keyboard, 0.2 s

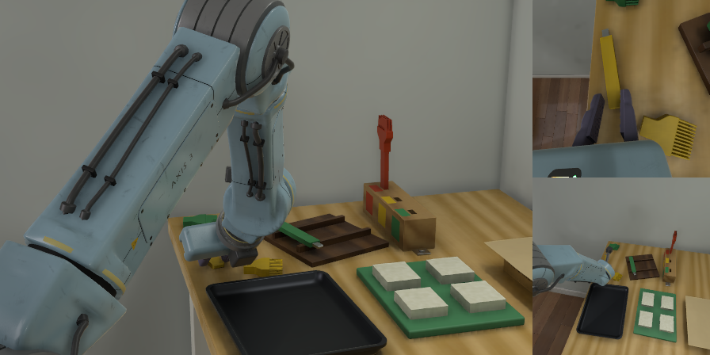R -69 511 1219, -30 69 66, 91 0 41, 25. Camera 528, 0 31 95, 100 1 0

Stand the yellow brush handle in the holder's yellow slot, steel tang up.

> a1 w1 l1 z8
